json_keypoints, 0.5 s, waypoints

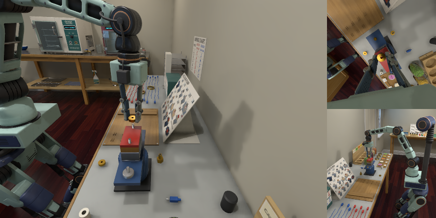R 553 -143 247, -1 0 -100, 96 -29 -1, 29. Base. Camera 631 -600 514, 6 88 -47, 100 -5 3
{"arm": {"points": [553.8, -142.7, 366.6, 529.2, -135.7, 246.8, 575.9, -149.9, 246.3]}, "base": [0.0, 0.0, 0.000]}

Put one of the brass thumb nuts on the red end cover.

{"arm": {"points": [552.7, -142.0, 360.2, 532.4, -136.3, 240.3, 571.8, -148.2, 240.1]}, "base": [0.1, 0.2, 0.000]}
